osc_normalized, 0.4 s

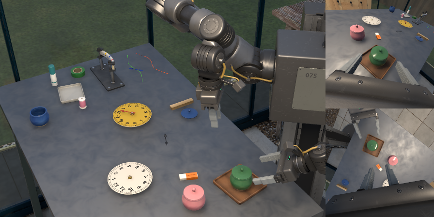R 376 -344 298, 1 14 -99, 100 -9 0, 32. L 354 -196 91, -15 -85 -50, -99 17 0, 96. Camera 1547 -267 1244, -78 -16 -61, -18 98 -3

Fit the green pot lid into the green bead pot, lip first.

[0.000, 0.000, 0.000, 0.000, 0.000, 0.000, 0.42, 0.042, 0.238, 0.351, 0.000, 0.000, 0.000, -0.74]
